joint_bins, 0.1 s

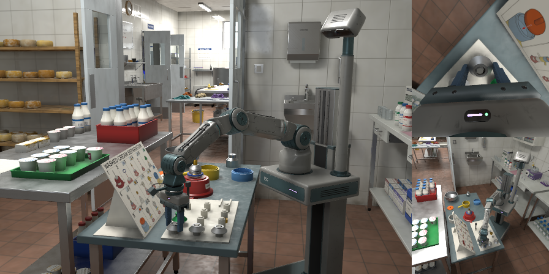R joints -7 69 20 48 -21 65 9, 735 174 38, 0 0 -100, 25 -97 0, 57. Torso joints 467. Base. Camera 1249 1441 609, -44 -88 -18, -89 45 0

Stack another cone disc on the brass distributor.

128 124 128 129 129 131 128 123 128 128 128 128
